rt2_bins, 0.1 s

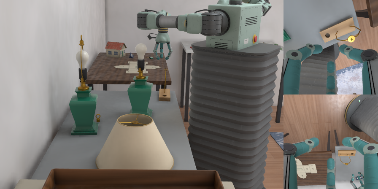R 291 -429 1172, 0 0 -100, -9 100 0, 56, tips 0 -36 146, 31 18 146, -31 18 146. L 486 -41 984, 0 1 -100, 65 -76 -1, 41, tips 0 29 147, 24 -14 146, -25 -14 147. Base. Camera -739 1732 1421, 59 -75 -30, -79 -62 1

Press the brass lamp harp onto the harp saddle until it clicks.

0 128 128 128 128 128 128 155 128 128 128 128 128 128 128 128 128 131 117 121 128 128 143 180 128 128 128 128 128 128 128 128 128 128 128 128
